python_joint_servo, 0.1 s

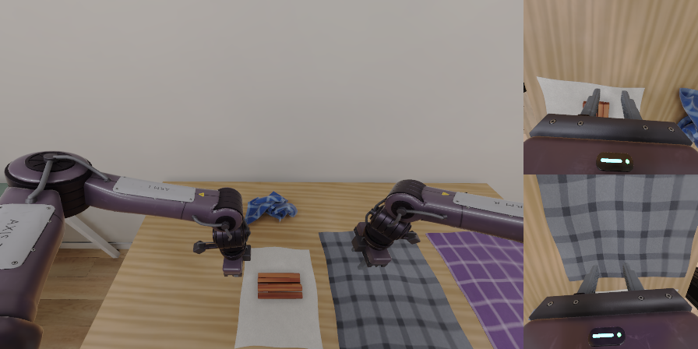R joints 97 66 -123 114 -64 -8 45, 384 -306 917, 0 0 -100, -100 -1 0, 44. L joints 86 25 -113 110 -68 -12 83, 366 73 902, 0 0 -100, 100 -1 0, 38. Torso joints 822. Base. Head 0 45. Camera 137 -2 1536, 70 0 -71, 0 -100 0
right.servo_j([1.686, 1.157, -2.147, 1.995, -1.120, -0.147, 0.781])
right.gripper.move(0.044)
left.servo_j([1.506, 0.444, -1.979, 1.925, -1.180, -0.208, 1.440])
left.gripper.move(0.038)
torso.move(0.822)
base.move(0.000, 0.000, 0.000)
head.move(-0.002, 0.786)

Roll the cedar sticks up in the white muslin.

right.servo_j([1.678, 1.122, -2.144, 1.987, -1.112, -0.145, 0.719])
left.servo_j([1.512, 0.430, -1.987, 1.902, -1.171, -0.195, 1.345])
head.move(-0.001, 0.786)
